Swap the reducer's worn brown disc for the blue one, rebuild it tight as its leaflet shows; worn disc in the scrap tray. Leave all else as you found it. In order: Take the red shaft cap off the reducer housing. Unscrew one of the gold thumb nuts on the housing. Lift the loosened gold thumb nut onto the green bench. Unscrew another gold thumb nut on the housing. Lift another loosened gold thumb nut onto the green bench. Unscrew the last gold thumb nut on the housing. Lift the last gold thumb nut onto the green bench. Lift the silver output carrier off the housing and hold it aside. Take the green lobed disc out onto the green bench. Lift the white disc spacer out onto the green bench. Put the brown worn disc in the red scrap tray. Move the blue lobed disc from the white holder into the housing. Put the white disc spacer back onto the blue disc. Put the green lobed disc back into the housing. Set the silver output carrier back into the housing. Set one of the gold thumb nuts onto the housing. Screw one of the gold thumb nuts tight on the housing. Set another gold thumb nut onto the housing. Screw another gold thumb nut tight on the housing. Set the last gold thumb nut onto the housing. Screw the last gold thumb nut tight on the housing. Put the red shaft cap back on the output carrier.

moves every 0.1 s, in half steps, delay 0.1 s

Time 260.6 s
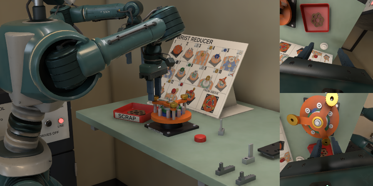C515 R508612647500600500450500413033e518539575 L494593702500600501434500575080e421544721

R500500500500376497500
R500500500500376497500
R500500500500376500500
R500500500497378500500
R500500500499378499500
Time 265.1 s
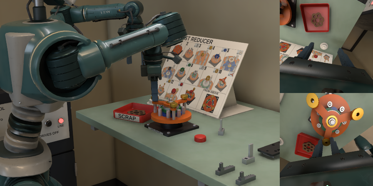C515 R509613647500600500491500400025e519542574 L494593702500600500434500575080e421545721

R499498499501614501500
R499498499501574501500
hold
hold
R499498499500500500500
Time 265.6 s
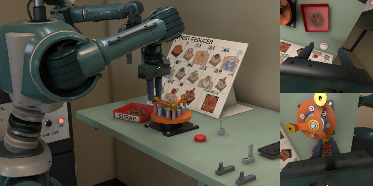C515 R509613647500600500424500435025e518539575 L494593702500600501434500575080e421545721

hold
R499498499500500500510
R499498499500498500508
R500498500501488499500
R501500501501448499500
R500502500499404499500
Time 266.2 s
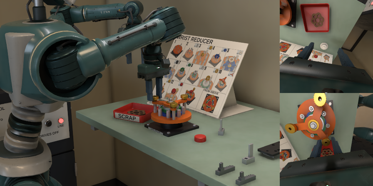C515 R508612646500600500425500433033e518538575 L494593702500600501434500575080e421545721

R501502499499382499500
R500500500499378499500
R500500500499376499500
R500500500499376499500e503510500
R500500500499378499500
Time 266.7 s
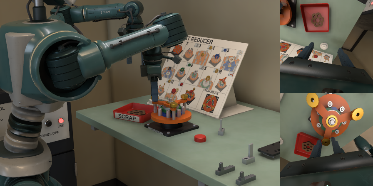C515 R508613646500600500515500401033e519543574 L494593702500600501434500575080e421545721

R500500500500378500500
R500500500500376500500
R501500501499376499500
R499500501499376499500
R500500500499378499500
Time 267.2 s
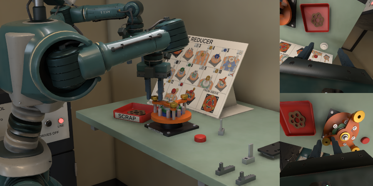C515 R509613646500600500595500469033e520546573 L494593702500600501434500575080e421545721

R500500500499376499500
R500500500499376499500
R500500500500376500500
R500500500500376500500
R500502500499378499500
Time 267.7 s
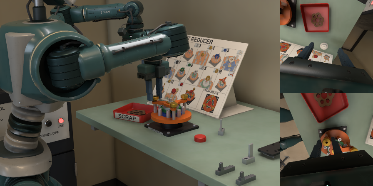C515 R509612647500600500570500572033e521550573 L494593702500600501434500575080e421545721

R500502500499378499500
R500500500499376499500
R500498500499376499500
R500500500499378499500
R500500500499376499500
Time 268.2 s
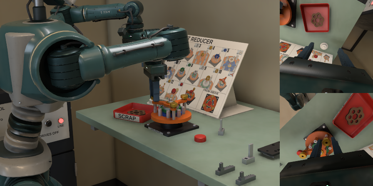C515 R509612646500600500467500594033e521552573 L494593702500600501434500575080e421545721

R500500500499376499500
R500500500500386500487
R500500500500428500500
R501500499500480500500
R500500500500544500500e499488501
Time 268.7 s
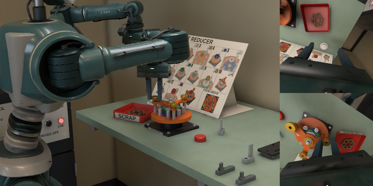C515 R509613646500600501404500526025e522554572 L494593702500600501434500575080e421545721

R500500500500596500500
R500500500500620500492
R500500500501624501500
R500500500501624501500
R500500500501624501500
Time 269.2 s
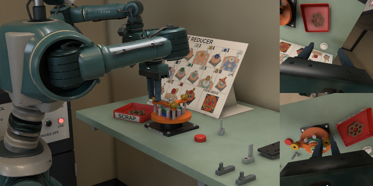C515 R509613646500600500448500586025e521552573 L494593702500600501434500575080e421544721

R500500500501624501500
R500500500501622501500
R500500500501622501500
R500500500503624500500
R501500499503624500500e500488497
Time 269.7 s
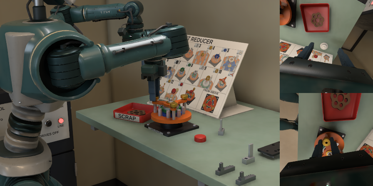C515 R509613647500600499553501585025e521550573 L494593702500600501434500575080e421544721

R500500497503624500500
R500500497501624501500
R499500499500624500500
R499500499500622500500e494482506
R499500499500622500500
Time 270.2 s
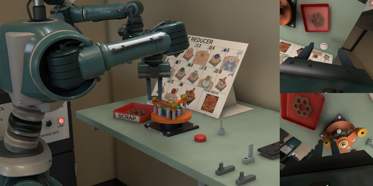C515 R509613647500600500599500489025e521548573 L494593702500600501434500575080e421544721

R499500499501624501500
R499500499501624501500
R499500499501624501500
R499500499501622501500
R499500499501622501500
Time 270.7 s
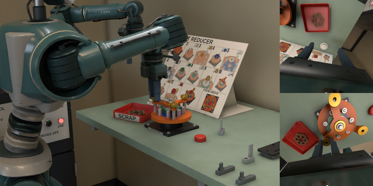C515 R509613647501600500534500406025e519544574 L494593702500600501434500575080e421545721

R499500499501624501500
R499500499503624503500e493476501
R499500499503616503500
R499500499501574501500
R499500499500530500500
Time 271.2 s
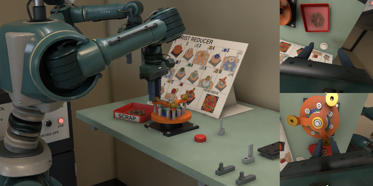C515 R509613646500600500433500426025e518539575 L494593702500600501434500575080e421544721

hold
hold
R499500499500496500510
R499500499500488500508
R500498500501448499500
